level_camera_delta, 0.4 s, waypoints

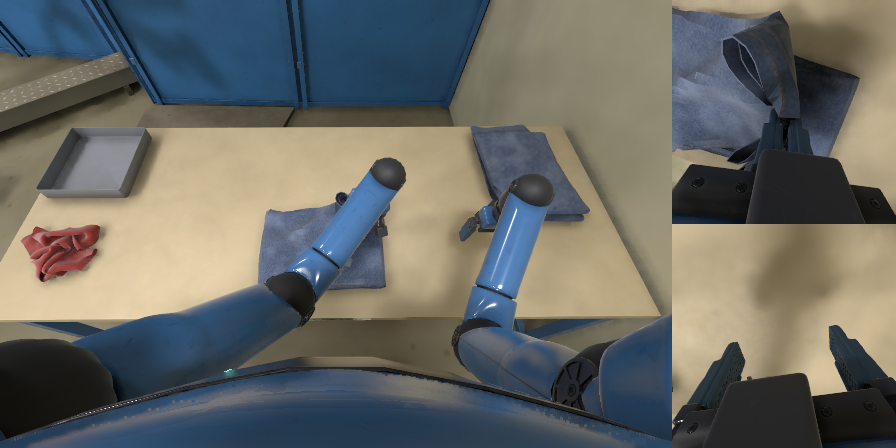R 392 729 385, 0 100 9, 100 0 0, 94. L 57 723 430, -22 97 10, 97 22 1, 9. Base. Head 0 60. Camera 1641, 0 87 50, 100 0 0

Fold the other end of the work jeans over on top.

L528541501491499501498 B500500500 E499500
